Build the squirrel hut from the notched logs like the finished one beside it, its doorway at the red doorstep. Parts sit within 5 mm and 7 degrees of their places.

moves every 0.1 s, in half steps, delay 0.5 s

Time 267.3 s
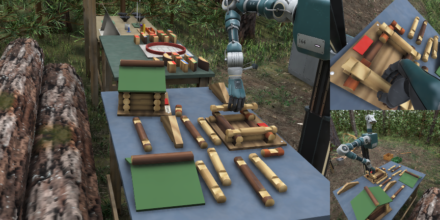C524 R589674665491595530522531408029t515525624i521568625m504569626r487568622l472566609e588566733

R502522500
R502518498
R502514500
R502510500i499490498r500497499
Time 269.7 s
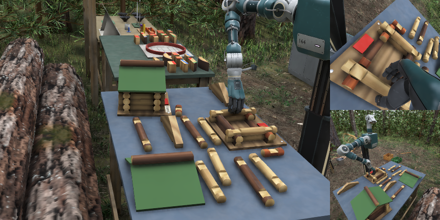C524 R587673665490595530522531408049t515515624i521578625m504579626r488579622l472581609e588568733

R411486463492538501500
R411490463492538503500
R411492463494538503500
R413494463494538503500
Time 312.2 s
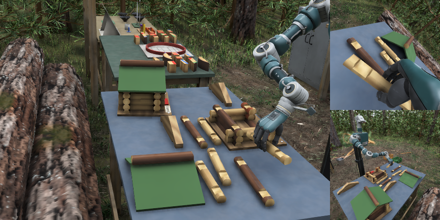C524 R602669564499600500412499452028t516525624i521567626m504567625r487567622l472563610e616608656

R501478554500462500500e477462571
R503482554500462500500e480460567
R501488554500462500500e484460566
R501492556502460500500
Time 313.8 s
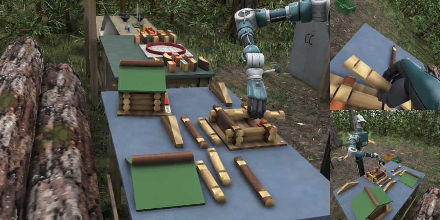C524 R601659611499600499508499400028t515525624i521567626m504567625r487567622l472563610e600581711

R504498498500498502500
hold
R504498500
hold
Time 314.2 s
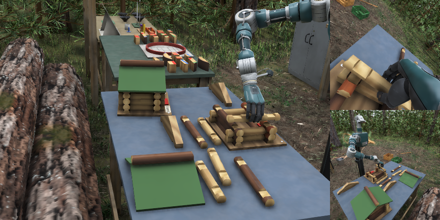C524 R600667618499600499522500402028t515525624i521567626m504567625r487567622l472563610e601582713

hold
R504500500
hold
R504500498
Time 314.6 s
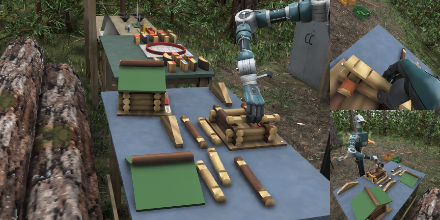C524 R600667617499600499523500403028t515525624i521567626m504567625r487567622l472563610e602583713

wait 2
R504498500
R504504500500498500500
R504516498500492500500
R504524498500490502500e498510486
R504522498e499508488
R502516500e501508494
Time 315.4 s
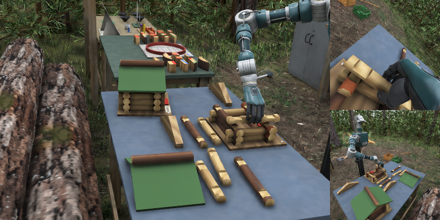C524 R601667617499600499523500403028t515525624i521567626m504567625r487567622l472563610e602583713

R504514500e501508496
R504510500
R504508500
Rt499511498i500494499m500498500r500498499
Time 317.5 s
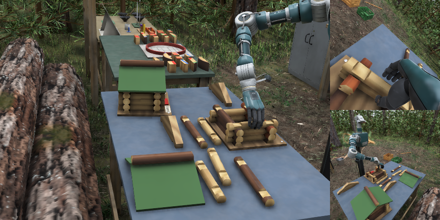C524 R601671617498600499528500404049t515515624i521578626m504579626r488579621l472582610e602585711

R465484512504538500500
R465488512504540500500e503494512
R467492512504540500500e503496508
R467496510504538500500e502502504
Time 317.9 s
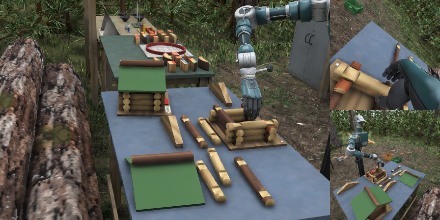C524 R596660619498600502510502401049t515515624i521578626m504579626r488579621l472582610e601579716

R467498510504538500500e502504504
R465502512504538500500
R465502512504538498500
R465506512504538498500
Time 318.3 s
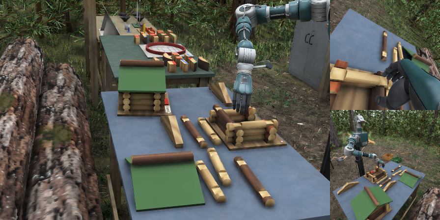C524 R588657622500600505481505402049t515515624i521578626m504579626r488579621l472582610e602577719

R465506512504538500500
R465510512504538500500
R467514512504538498500
R465516512504538498500
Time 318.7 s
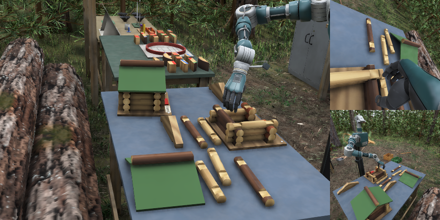C524 R580656625502600507455508411049t515515624i521578626m504579626r488579621l472582610e603578720

R465518512502538498500
R465522512502538498500e496510482
R466528514502536498500
R464536515504536498500
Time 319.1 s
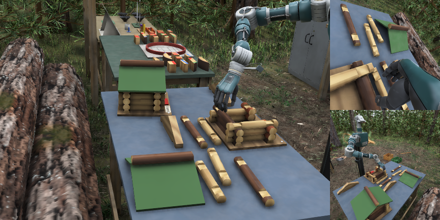C524 R572658628507599508432511427049t515515624i521578626m504579626r488579621l472582610e603580719

R467544512501536496500
R471554512502532498500
R477558509502526500500
R487556506500516500500
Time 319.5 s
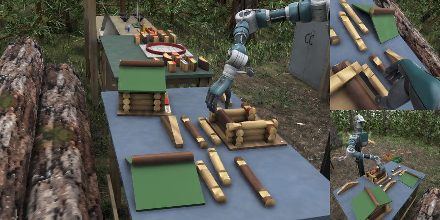C524 R564663631511599507415514449049t515515624i521578626m504579626r488579621l472582610e602583715

R494546503500508500500
R500524502
R502506500
hold
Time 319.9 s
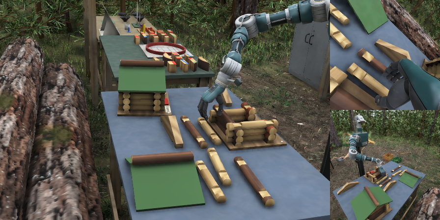C524 R557673634516599506406517471049t515515624i521578626m504579626r488579621l472582610e602588710

hold
hold
hold
R502498498
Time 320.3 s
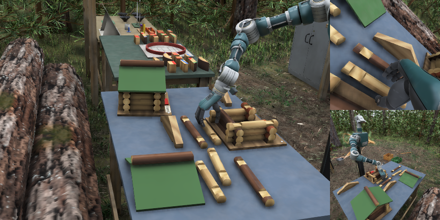C524 R556681634516599505404517477049t515515624i521579626m504579626r488579621l472582610e603593706

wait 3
R504514500500502500500
R504532500e502512486
R504538500e502514484
R502532500e502514486
R504526500
R502518500t500503500i500496500m500497500r500498500l500499500
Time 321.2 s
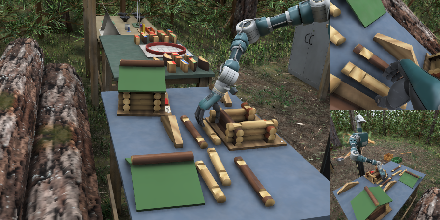C524 R555681634516599505404517477049t515515624i521579626m504579626r488579621l472582610e603593706

R502510500t500509500i500490500m500491500r500492500l500493500
R502506500t500512500i500487500m500487500r500488500l500490500
Rt500512500i500486500m500487500r500488500l500490499
Rt500511500i500492500m500494500r500490500l500490499
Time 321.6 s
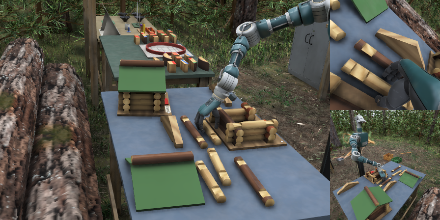C524 R556689634516599505404517478049t515515624i521579626m504579626r488579621l472582610e604596703

Rt501505499i500496499m500499499r499500500l500491500
Rt501515496i500494497m500499498r500499500
Rt502523493i500489496m500497498r500498499
Rt502523493i500488496m500495498
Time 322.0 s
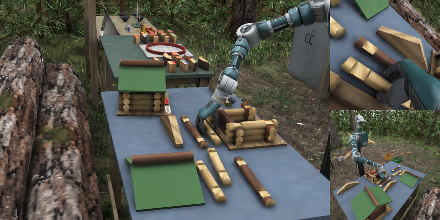C524 R555691634516599505404517478031t515523625i521569626m504569626r488570621l472574610e604597702

R502494498t501523493i499485496m501492498l500498500
R504476498i499484496
R502450500
R502424502
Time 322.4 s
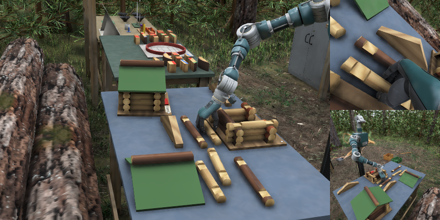C524 R556691634516599505404517478029t515523625i521567626m504568625r487568622l472564609e604597702

R504408501
R506398501500496500500e488448530
R508400503500492500500
R518424512500480498500
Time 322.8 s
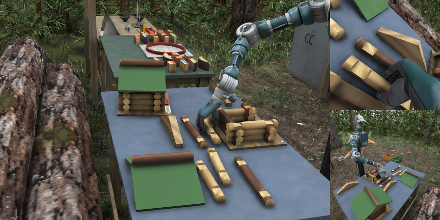C524 R556689634516599505404517478028t516524625i521567626m504567626r487567622l472562609e604597703

R527454521500470498500
R530476527500464500500
R531482524500462500500
R531488524500462500500
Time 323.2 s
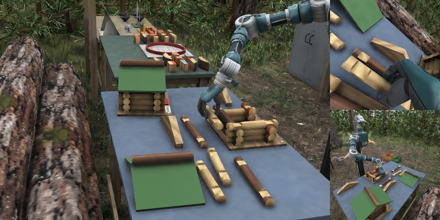C524 R556669634516599505404516476028t516524625i521567626m504567626r487567622l472562609e602588709

R531490524500462500500
R531492524500462500500
R531494524500462500500t499523494m500494498r501497499
R531496524500462500500
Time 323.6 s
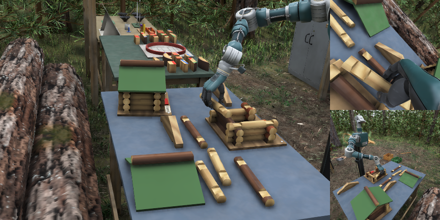C524 R561660639515599508412517456028t516524625i521567626m504567626r487567622l472562609e603581719

R532496526500462500500
R531496524500462500500
R531498524500462500500e511482521
R531500524502462500500
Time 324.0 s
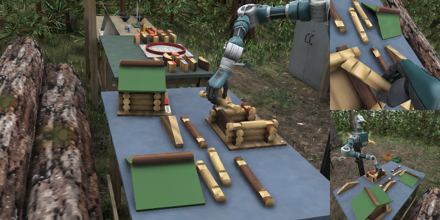C524 R567658644512599512428516433028t516524625i521567626m504567626r487567622l472562609e606578727

R530500527500462500500
R532502526500462500500
R532504526500462500500
R533506524500462500500
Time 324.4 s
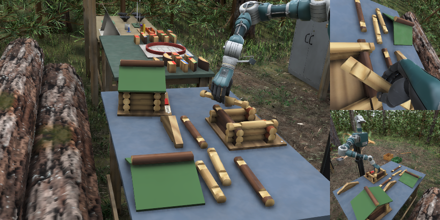C524 R573658650508599515449517416028t515524625i521566626m504567626r488567622l472562609e610575733

R532508526500462500500
R532510526502462500500
R529510525502464500500
R527514521500468500500
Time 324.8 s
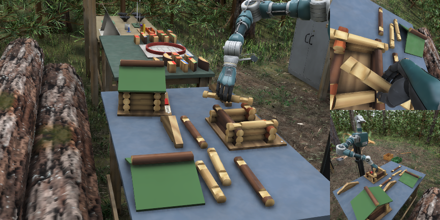C524 R578659656503599516474517405028t515524625i521566626m504567626r488567622l472562609e612572738

R525518519500472500500
R520524516500476500500
R515524510500482500500
R509516505
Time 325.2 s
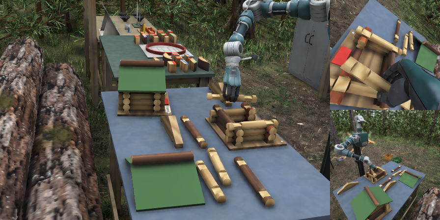C524 R584661661499598517501517402028t515524625i521566626m504567626r488567622l472562609e615572741

hold
hold
hold
R504510498502498500500
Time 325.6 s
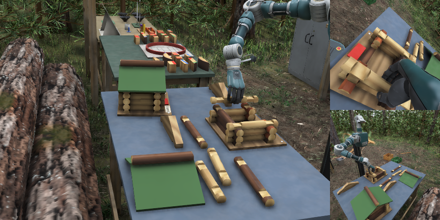C524 R588665665495599516520517404028t515524625i521566626m504567626r488567622l472562609e616573742

R503520496504496500500
R503524496
R502520498
R504516500
R504510500
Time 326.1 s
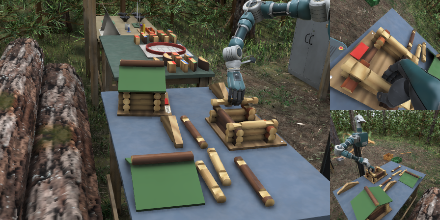C524 R589667666495599516522517404028t515524625i521566626m504567626r488567622l472562609e616573742

R504508500
R502506500t500518495i500490497m500496499r500498499
R502500500t500506499i500496499m500499500r500499500
Rt500499500i500501500m500501500r500501500l500501500
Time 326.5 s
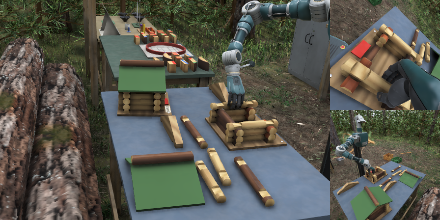C524 R589672665495598518524519405028t515524625i521566626m504567626r488567622l472562609e614576739

Rt500499500i500501500m500501500r500501500l500502500
Rt500499500i500502500m500502500r500502500l500503500
Rt500498500i500502500m500503500r500503500l500503500
R504498498t500495500i500507500m500506500r500506500l500507500
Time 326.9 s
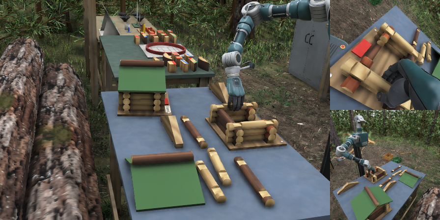C524 R589674666495598518524519405029t515523625i521566626m504567626r488567621l472562609e614577739

Rt500492499i500511499m500510499r500510500l499516500
Rt500495499i500509499m500507499r500508500l500513500
Ri500504499l500510499
Rm500501500
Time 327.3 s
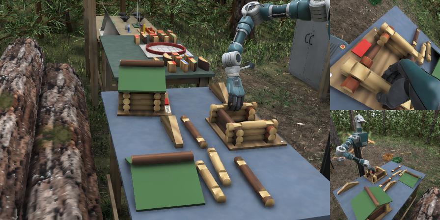C524 R589673666495598518524519405033t515521625i521569626m504569626r488569622l472564609e614577739

hold
Re507510505
Rt500501500e513520508
Re517526510
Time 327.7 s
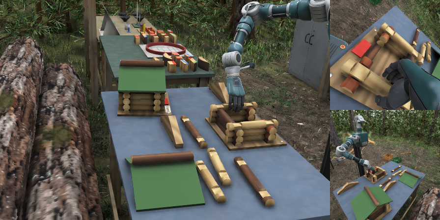C524 R589673665495598518524519405049t515515624i521579625m504578625r488578622l472579610e614577739

Re517526508
Re517526508
Re517526508
Re517528506
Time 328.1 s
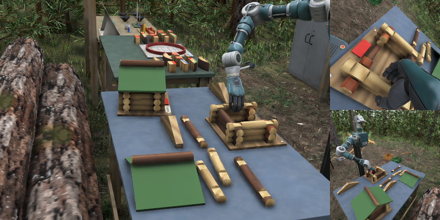C524 R589673665495598518524519405049t515515624i521579625m504578625r488579622l472581609e615577739

Re519528506
Re519530504
R502498498500500502500e517526504
Re510516503
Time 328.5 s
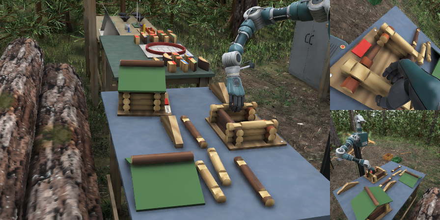C524 R589673666495598518524519405048t515515624i521579625m504578625r488579622l472581609e618583741

hold
hold
R498478496500504500500t500499500
R489458493498510500500
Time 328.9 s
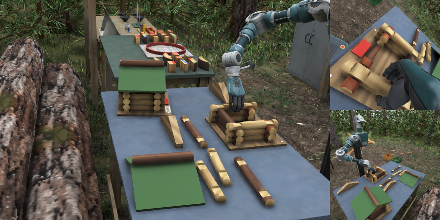C524 R589673666495598518524519405048t515515624i521579625m504578625r488579622l472581609e622589742

R478452485498520500500
R469460478496530499500
R462466472496536499500
R458474473496538500500
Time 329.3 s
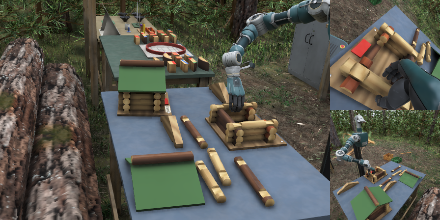C524 R589673665495598518524519405048t515515624i521579625m504578625r488579622l472581609e623591742

R458482471496538500500
R460486469494538501500
R460490471496538502500
R460492471496538502500
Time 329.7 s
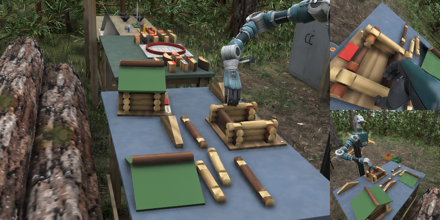C524 R583664662498599516507516402049t515515624i521579625m504578625r488579622l472581609e622589742

R458494471496538502500
R458498471496538502500
R460502471497538504500
R460504471495538505500
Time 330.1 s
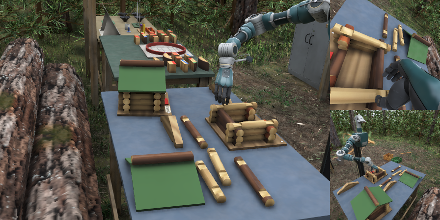C524 R574660656503599513480513403049t515515624i521579625m504578625r488579622l472581609e620590739

R460504471495538505500
R460508473497538504500
R460510471499538504500
R460514471497540504500
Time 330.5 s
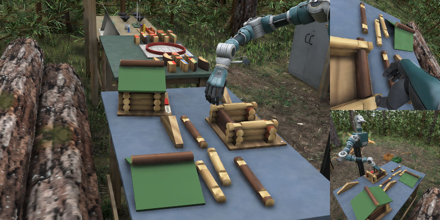C524 R565660650505599509453510412049t515515624i521579625m504578625r488579622l472581609e618594734

R460518471497540504500
R460524471499538504500
R460528471499538504500
R462534472499536504500e494526438
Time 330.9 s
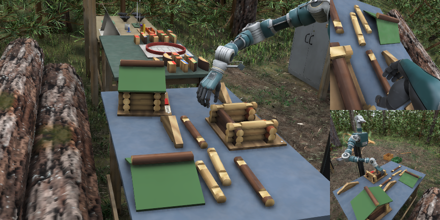C524 R555662644504600505431506428049t515515624i521579625m504578625r488579622l472581609e616599728

R467544476499532506500e496524438
R471552477499528506500
R482554484500520504500
R491546493500510502500
